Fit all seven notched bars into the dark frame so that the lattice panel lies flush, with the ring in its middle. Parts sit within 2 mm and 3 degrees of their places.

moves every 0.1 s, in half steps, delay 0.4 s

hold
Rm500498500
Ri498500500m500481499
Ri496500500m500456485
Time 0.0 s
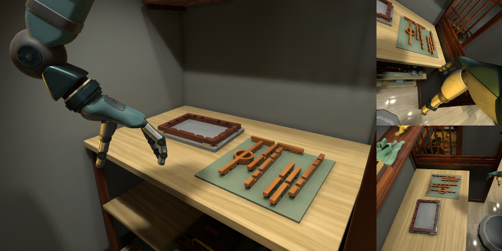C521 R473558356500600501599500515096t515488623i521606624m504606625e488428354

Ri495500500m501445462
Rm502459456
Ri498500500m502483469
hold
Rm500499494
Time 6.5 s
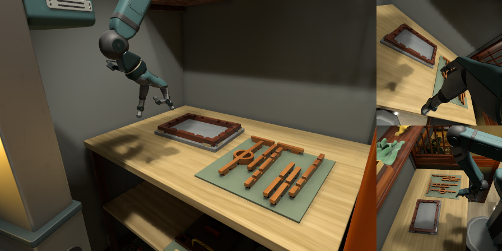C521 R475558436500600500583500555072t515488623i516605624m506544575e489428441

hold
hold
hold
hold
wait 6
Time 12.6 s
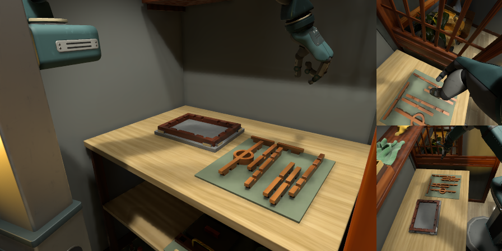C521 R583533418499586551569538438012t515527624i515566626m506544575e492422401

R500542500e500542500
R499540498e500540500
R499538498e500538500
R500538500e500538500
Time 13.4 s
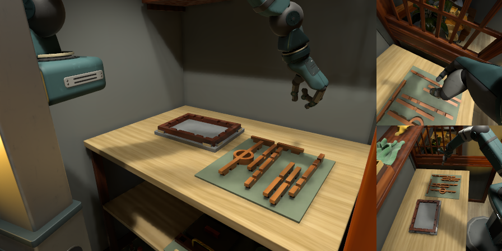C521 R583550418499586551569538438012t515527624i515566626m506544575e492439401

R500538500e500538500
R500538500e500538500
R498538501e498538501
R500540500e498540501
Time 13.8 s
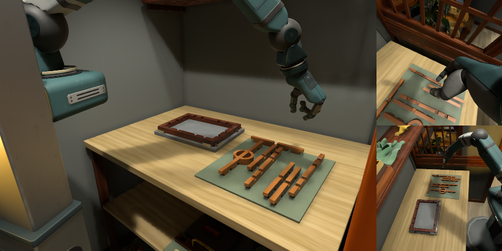C521 R583560418499586551569538438012t515527624i515566626m506544575e492450401

R500540500e500542500
R500542500e500542500
R500542500e500542500
R500542500e500542500
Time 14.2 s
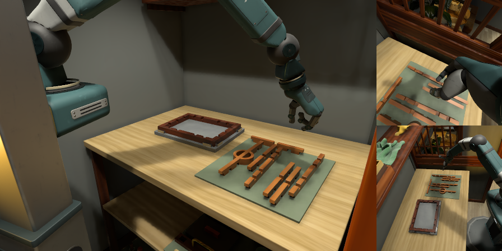C521 R583568418499586551569538438012t515527624i515566626m506544575e492459401

R500542500e500542500
R500542500e500542500
R500540500e500540500
R500538500e500538500
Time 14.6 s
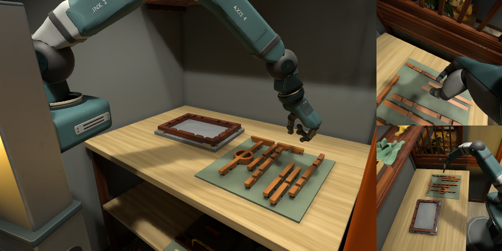C521 R583576418499586551569538438012t515527624i515566626m506544575e492466401

R500536500e498536501
R500530500e496534499
R498520501e496526499
R498512501e496514499
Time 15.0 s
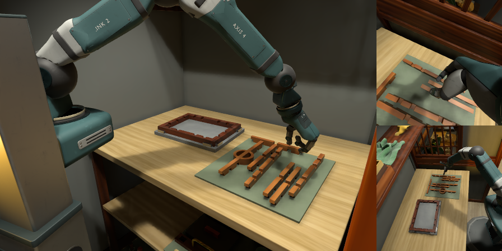C521 R583585418499586551569538438012t515527624i515566626m506544575e492475401

hold
hold
R504502499
R519502501
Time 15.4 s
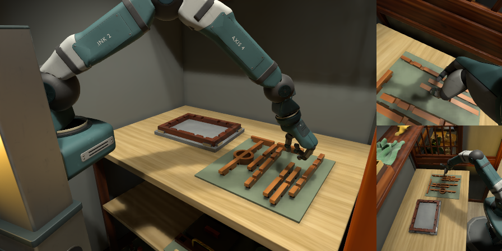C521 R583591418499586551569538438012t515527624i515566626m506544575e491482401

R537506504
R554516505
R562526504
R549528504
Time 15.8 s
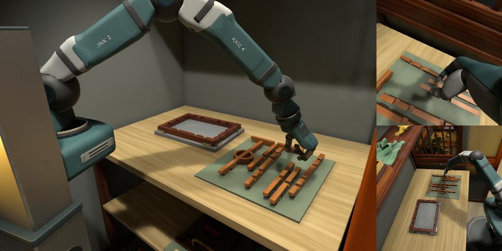C521 R585591418499586551569538438012t515527624i515566626m506544575e492483401

R530524503
R515514502
R506506500
R502502499
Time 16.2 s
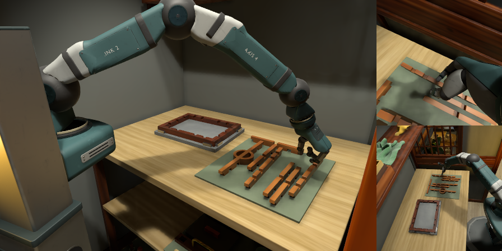C521 R595595419498586551569538438012t515527624i515566626m506544575e497492401

hold
hold
R502524493
R503544489
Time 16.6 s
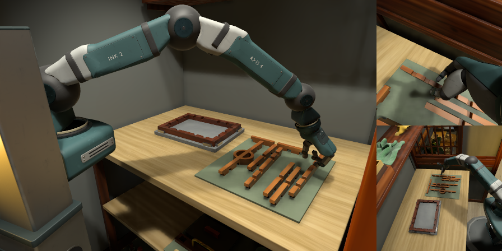C521 R598598419499586551569538438012t515527624i515566626m506544575e500498402

R502548493
R499538498
R500526500
R500518500t500502500i500498500
R498516501t500506499i500496499m500500499
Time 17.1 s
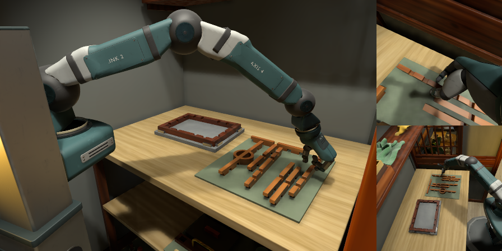C521 R598602418499586551569538438012t515527624i515566626m506544575e501501401

R495514504t501510497i501493498m500500497
Rt501515496i501490497
Rt501515495i501490497m500500497
R497500503t501514496m500500497
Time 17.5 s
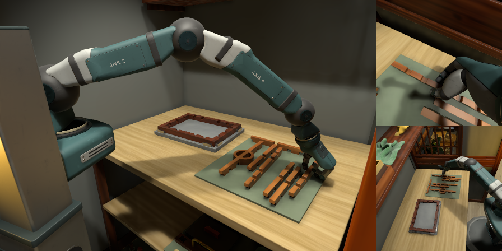C521 R599607417500586551569537438009t515528624i516562625m506544575e502505401

R497490503m500500497
R499474502i502489496m500500497
R501458502500500500500t501510497i502490496m500500497
R498452501t500505499i501494498m500500497
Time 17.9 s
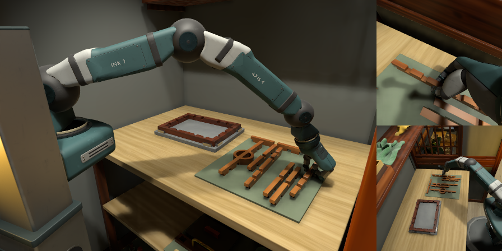C521 R598608417500586551569537438002t515533623i516557623m506544571e502505401

R498454501t500503500i500496499m500500497
R500472500m500500497
R500490500t501505499m500500497
Ri501494499m500501498
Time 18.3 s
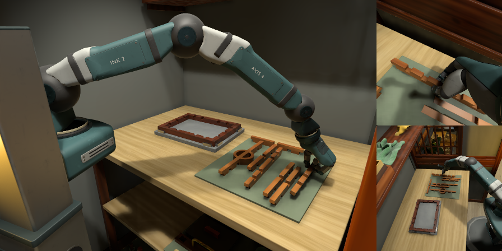C521 R598603418499586551569538438002t515534623i516558624m507544568e501502401

hold
R499498502500498500500
R491496511498492499500t501506499i501493498
R478492523495484497500
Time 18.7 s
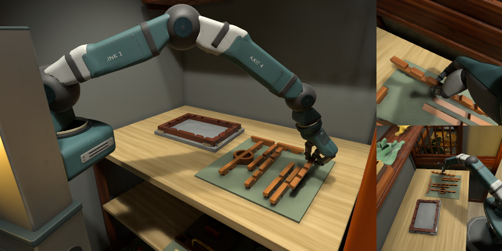C521 R598597418499586551569538438003t515533624i516559624m507544564e500498401

R460488539492474494500
R447488553489468493500
R436486565489466493500
R429488569491466492500
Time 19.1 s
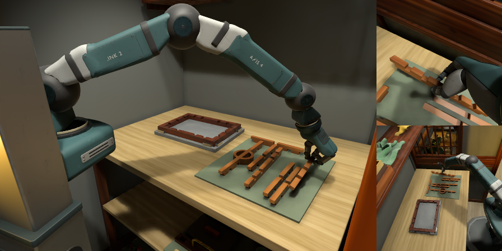C521 R597597419498586550570537439003t515533624i516558625m507545563e499497401

R424488575491466492500t500508498i501492498
R423488577492466494500t500507498i501493498
R424488579492466494500i501492497
R424488579493466492500t501509497i501490496
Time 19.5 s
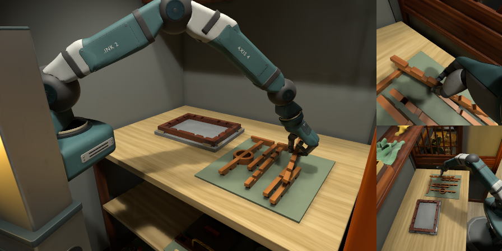C521 R587595429492590543584529454003t515533624i516558625m507545563e494488406

R422488580493468492500t502511497i502489496
R422488580494468493500t502513496i502488496
R422488580496468493500t502514496i502486495
R422490580496468493500t502516495i503485494
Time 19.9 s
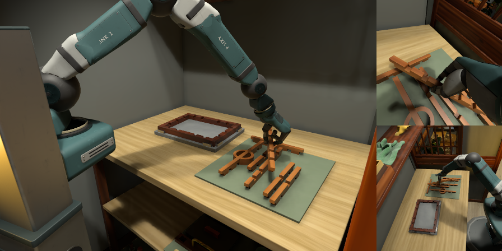C521 R570592444488593535594522475003t515534624i516558625m507545563e486478412

R420490580496468493500
R420490580498468492500t502515495
R420492580498468492500
R420492580498468492500
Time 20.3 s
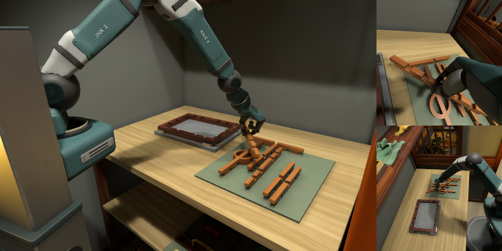C521 R552590462487595527599514501002t515534624i516558625m507545563e476470420

R420490580498468492500
R419492578498468492500
R419494578498466492500
R417494579499466490500
